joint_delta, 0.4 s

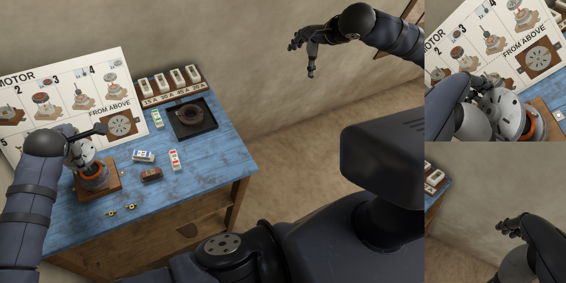R joints 100 48 -77 111 71 -90 61, 542 -179 272, 0 0 -100, 100 0 0, 96, tips 15 -12 123, 21 106 124, 4 106 125, -13 107 122, -28 104 102. L joints 41 94 -36 110 78 -61 30, 481 482 176, 0 -1 -100, -99 -15 0, 82, tips 15 1 126, 21 -96 125, 4 -96 125, -13 -92 122, -28 -93 108. Torso joints 647. Base. Camera 16 292 844, 50 -20 -84, -32 -95 3

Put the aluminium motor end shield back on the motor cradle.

L483507478515473533530485t501479501i498517501m500507500r500501500 B500500500
